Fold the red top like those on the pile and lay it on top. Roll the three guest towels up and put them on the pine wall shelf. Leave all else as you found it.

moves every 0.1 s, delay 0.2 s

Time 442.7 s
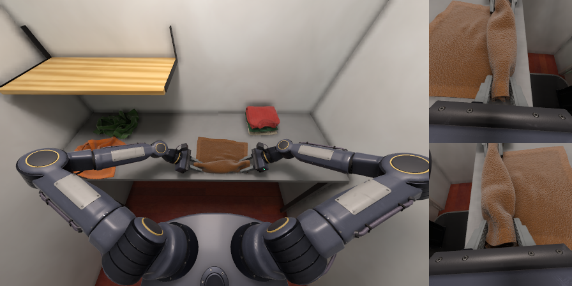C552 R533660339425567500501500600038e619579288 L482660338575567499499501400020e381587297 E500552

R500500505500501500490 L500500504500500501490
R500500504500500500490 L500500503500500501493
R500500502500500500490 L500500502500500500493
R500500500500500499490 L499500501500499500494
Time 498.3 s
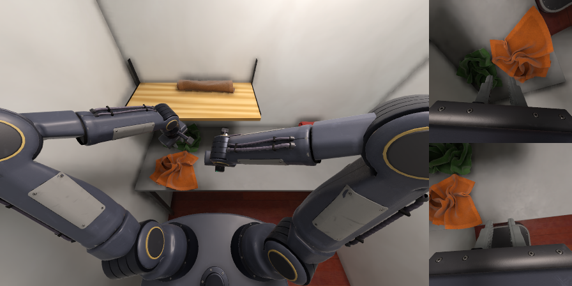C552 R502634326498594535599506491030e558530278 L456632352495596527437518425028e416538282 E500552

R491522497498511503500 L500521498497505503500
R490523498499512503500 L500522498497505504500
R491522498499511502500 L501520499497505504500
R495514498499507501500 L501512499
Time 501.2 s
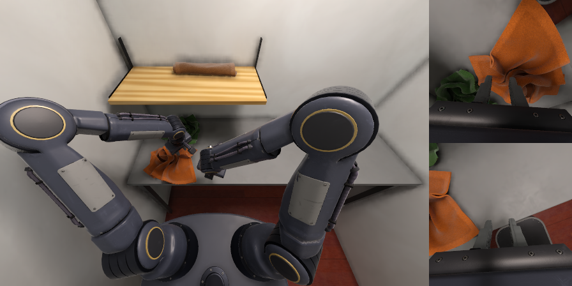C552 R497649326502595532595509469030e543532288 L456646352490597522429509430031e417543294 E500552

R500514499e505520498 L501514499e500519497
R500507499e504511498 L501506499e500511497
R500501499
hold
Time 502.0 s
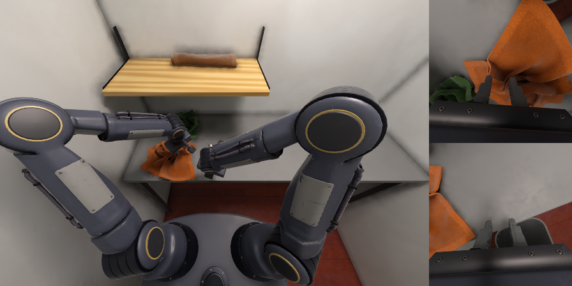C552 R497647325502595532595509469030e544533287 L456645352490597522429508430031e417543293 E500552

R489506498499495495500 L510511518497499504500
R487506498499495495504 L510510517497499503500
R484506498499495496500 L509510516498499502500
R482506499499495498500 L509510515498500502500
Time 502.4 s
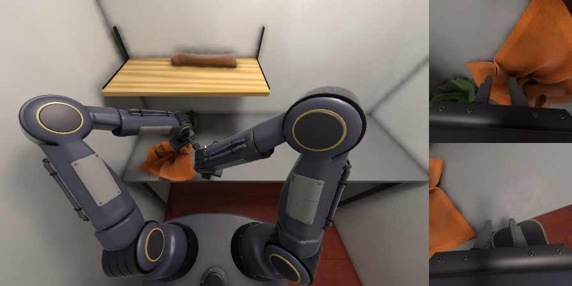C552 R493650325506595531597503475034e538535290 L460649358486597517429502429031e421548303 E500552

R479507501498494499500 L510509516498500501500
R474508502497493499500 L512509517498500499500
R470508504497493500500 L511509517498500498500
R468509505497493501500 L511509517498500498500
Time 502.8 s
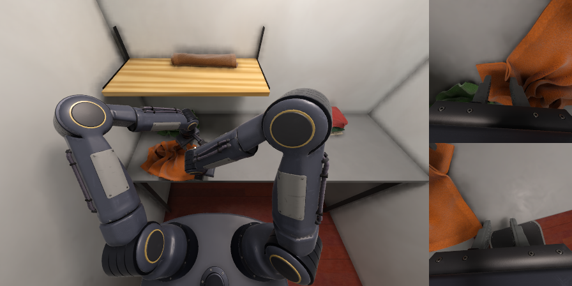C552 R482653326505596529599499484034e531539294 L464653366485598514430499429034e425554310 E500552

R473509505498495501500 L509508514499500498500
R480509503498496501500 L507508509
R490509501 L504509504500500499500
R497510500 L502509501
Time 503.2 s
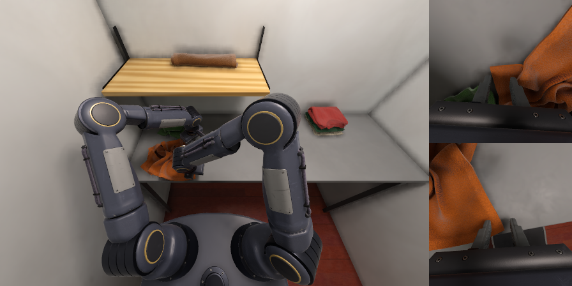C552 R473656327503597526600499491034e525544299 L467657371487598512430499429034e427559316 E500552

R500510500 L501510499
R501510499 L500510499
R501508499 L500508499
R501506499 L500505499
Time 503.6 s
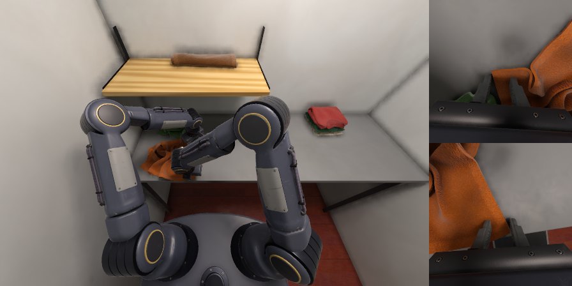C552 R472661328502597526600500491034e522546300 L468661371488599512430500429034e428561318 E500552

L501503499
hold
R501503499500500500495 L500503499500500500495
hold
R500503499500500499495
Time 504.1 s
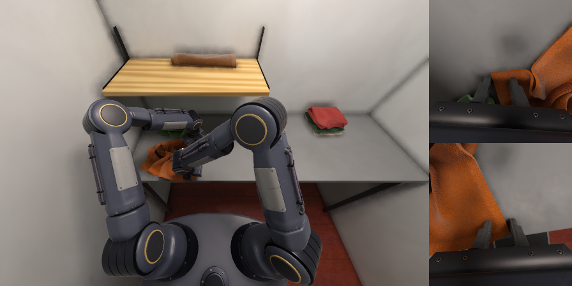C552 R472661328502597526600501491034e522546301 L468662372487598512430499429034e428562318 E500552

hold
hold
R502503499
R502503499500500499495 L501503499500500500494
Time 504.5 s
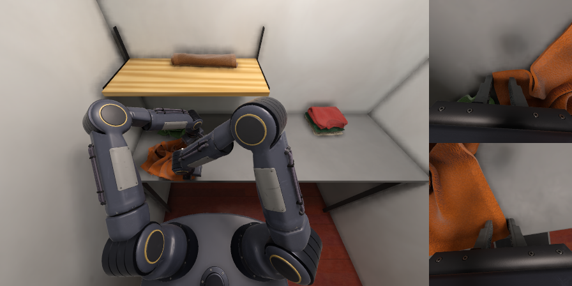C552 R471661328502597526600501491029e521546301 L467662372487598512430499429029e428562318 E500552

L500503499
R502503499500500499494 L500503498501500499494
R501503499 L499503498
R501503499500500499494 L499503498500500500495
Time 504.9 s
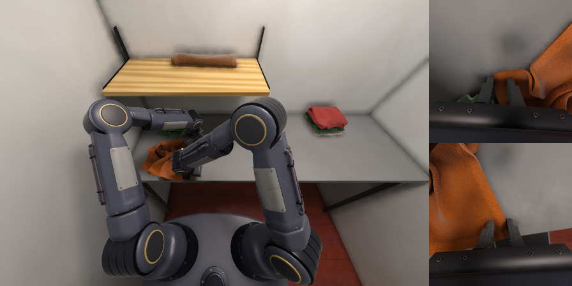C552 R471661328501596526600501491019e521546301 L467662372487598512430499429019e428562318 E500552

R500503499 L499503497
R500503500499500499494 L499503497500500500493
R500503500499500499494 L499503497500500500493
R500503500 L499503498
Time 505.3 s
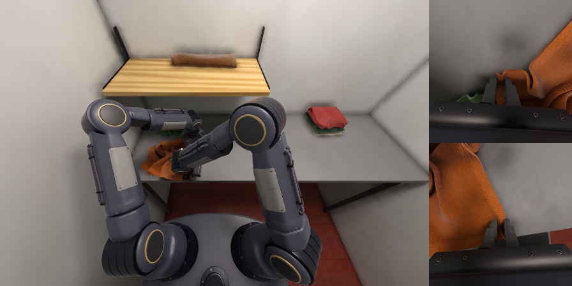C552 R470661328502597526600501491006e521547301 L467661371487598512429500429006e428561318 E500552

hold
hold
R501503499500500500490 L499503497500500500490
hold
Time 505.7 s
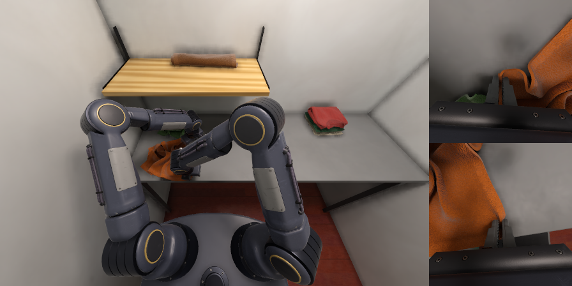C552 R470661328502597526600500491006e521547301 L467661371488598512429500429006e427561318 E500552

hold
L499503498499500500500
hold
hold
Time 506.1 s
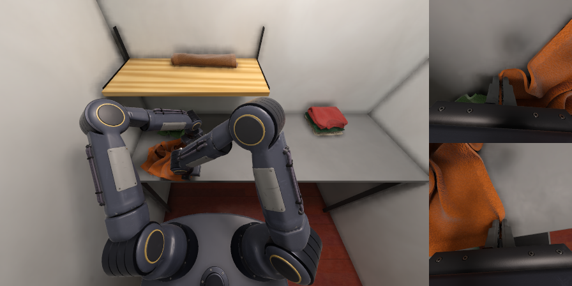C552 R470661328502597526600501491004e521547301 L467661371488598513429500429004e427561317 E500552

R515499498500499501500e512496502 L500500491501498500500
R528495498500497502500e525489499 L500496484503496499500
R535490498501496502500e533485496 L501491481504494498500
R533486498501496502500e534485492 L502487482505493497500
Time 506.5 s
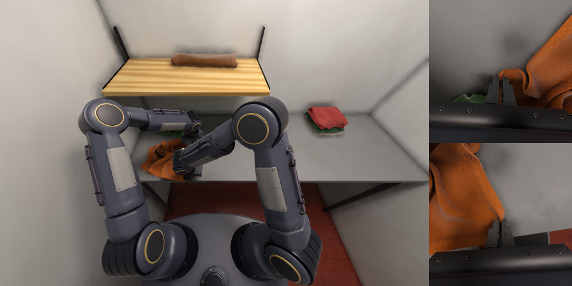C552 R475661327500597526600502493004e526545300 L467661368488598514431502427004e427559315 E500552

R532484498501497502500e535485491 L502485484505492496500
R532483499501496502500e535486489 L502484484505491496500
R529482499501496502500 L502483485505491496500
R528482499501496502500 L502482486506490495500
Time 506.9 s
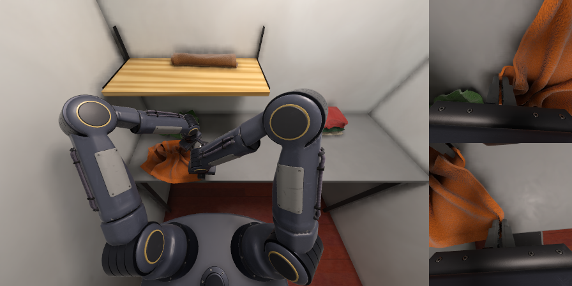C552 R490654327495596527600505500004e539539297 L467655361491598520441511420004e425552308 E500552

R526480500502496502500 L501480488506489494500
R526478501502496501500 L501478488506488493500
R527475503503496501500 L502475488505486491500
R525475504504496501500 L502474489505486491500
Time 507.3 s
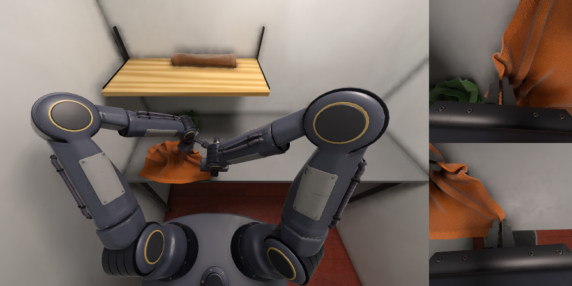C552 R499646328491595529600508504004e554534289 L468648357495596527454522414004e423544299 E500552

R521478504505496500500 L501477491504487491500
R515482503504497500500 L501481493503489493500
R512484503503498500500 L500484495502491493500
R512484504503498500500 L501483495502491493500
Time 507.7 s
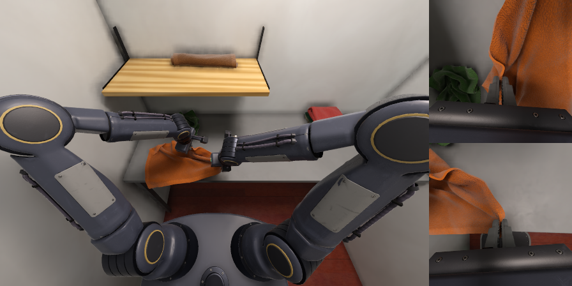C552 R508637330489593534599508510004e565531280 L468638353502595532475532409004e421539289 E500552

R512484503504497500500 L501483494503491494500
R511483503504497500500 L501483495503491494500
R511483503504498500500 L501483495502491493500
R511483504504498500500 L500482495502491493500
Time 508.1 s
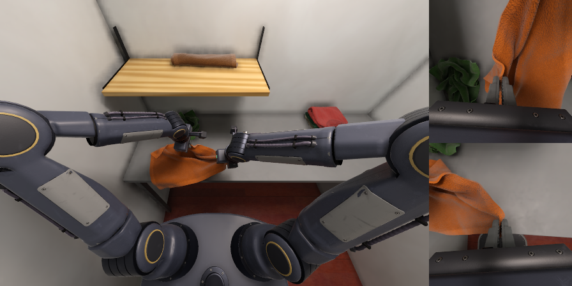C552 R512631331488592538599508514004e570530272 L468632351506593536488536408004e420536281 E500552

R510483504504498500500 L500482495502491493500
R509482504504497500500 L501482495502491493500
R508482503504498499500 L501482495502491493500
R509482503504498499500 L501480495502491493500
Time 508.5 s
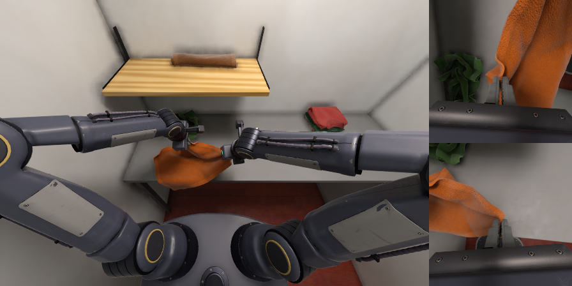C552 R517624333486590542598507517004e574530264 L469625350510591539503539408004e419533273 E500552

R509476504506497499500 L501474495503489492500
R510469506507496499500 L501469494504486491500
R510465506508497498500 L501465494505485490500
R509464505508497498500 L501464494505485490500
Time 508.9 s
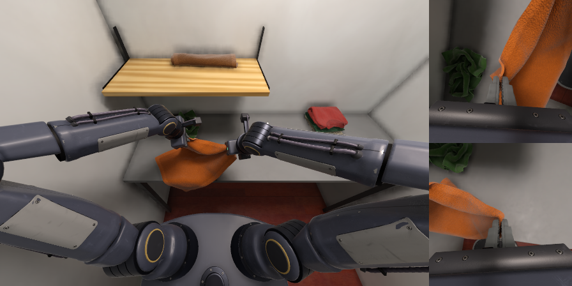C552 R521613336486586550597503522004e577530256 L469613348514588546525542413004e419531263 E500552

R507465505508497498500 L501464495505486490500
R507464505508497498500 L501464495506486490500
R507463505509497498500 L501462495506486490500
R506463504509497498500 L501463495506487490500
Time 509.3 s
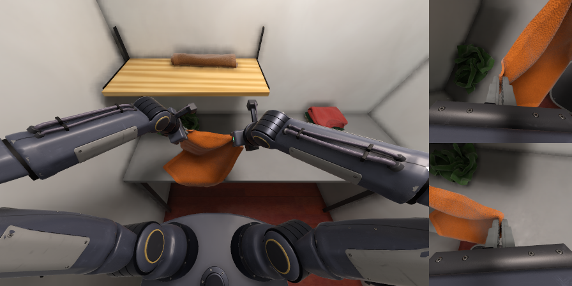C552 R524600338486581557597499526004e580531246 L469600346516582555546543422004e420530250 E500552

R505462504510497498500 L501462495507487489500
R505460505510497497500 L501461496508488488500
R505460504510497497500 L501460496508488488500
R504460505510498497500 L500460497508489489500e506503477
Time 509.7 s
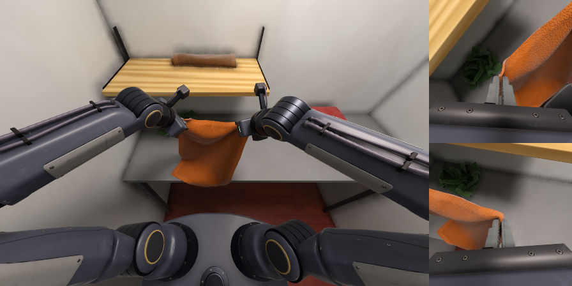C552 R526584340486573567595492529004e582533239 L470584344517574565565541436004e420531239 E500552

R503459505511498498500 L500460497508489489500
R503459505511498498500 L501459498508490488500
R502459504511498497500 L501459498509491488500
R501461504511498497500 L500460499509492489500
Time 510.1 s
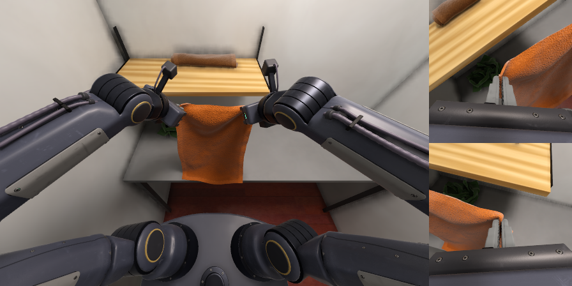C552 R528566342486562577594484530004e583534235 L470566343518562576582534453004e422532231 E500552

R500473502 L500474499506494493500
L500489499
R500499500501500500500
hold
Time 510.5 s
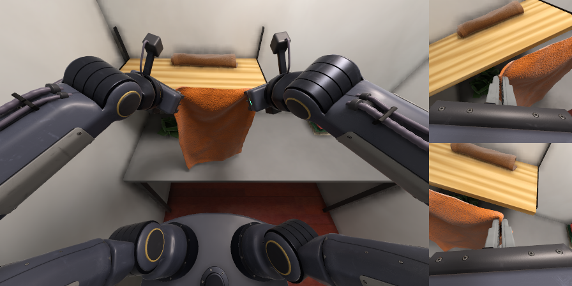C552 R528557343486556582593480530004e583534234 L470557343517555582587530461004e423533227 E500552

hold
L500500500500500499500
hold
hold
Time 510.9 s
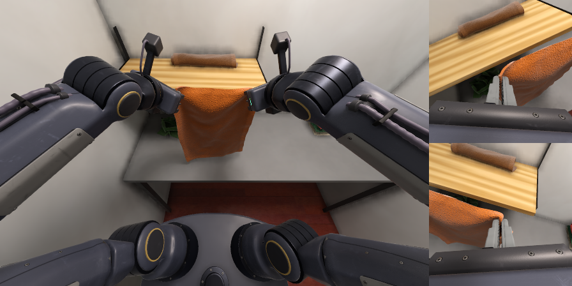C552 R528557343486555582593479530004e584534234 L470557343518555582587530461004e423533227 E500552

B500499500
B500493500
B500483500
B500472500
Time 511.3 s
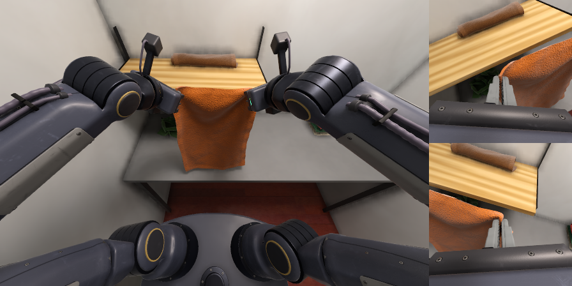C552 R528557343486555582593479530004e584534234 L470557343518555582587530461004e424533227 E500552

B500462500
B500453500
B500446500
B500440500
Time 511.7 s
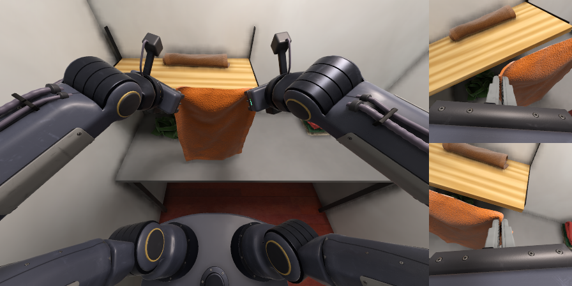C552 R528557343486555582593479530004e584534234 L470557343518555582587530461004e424533227 E500552

B500435501
B500430501
B500428500
B500428500
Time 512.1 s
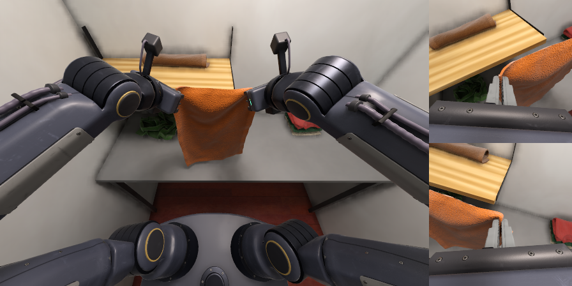C552 R528557343486555582593479530004e584534234 L470557343518555582587530461004e423533227 E500552

B500428500
B500429500
B500433500
L501499499 B500441501
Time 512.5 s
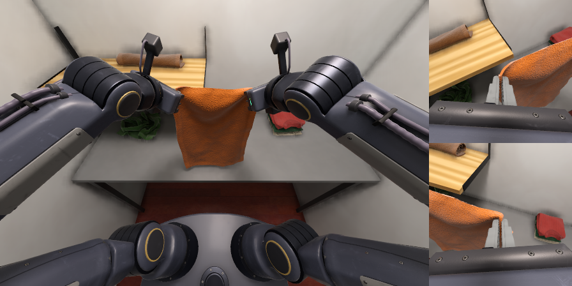C552 R528557343486555582593479530004e584534234 L470557343518555582587530461004e423533227 E500552

R496499500500500499500 B500446501
B500454500
B500463500
R498499499 B500473500
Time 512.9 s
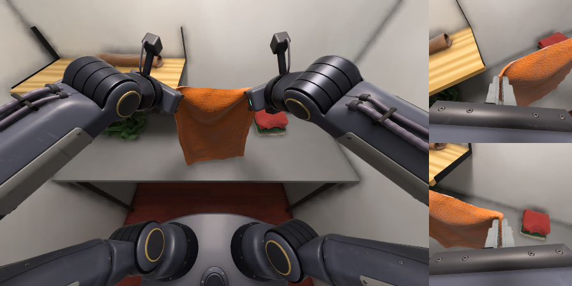C552 R527557343486555582593479530004e583534234 L470557343517555582587530461004e423533227 E500552

B500483500
hold
hold
hold
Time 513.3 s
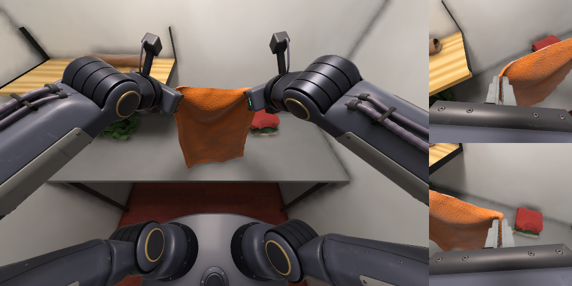C552 R527557343486555582593479530004e583534234 L470557343517555582587530461004e423533227 E500552

hold
hold
hold
hold
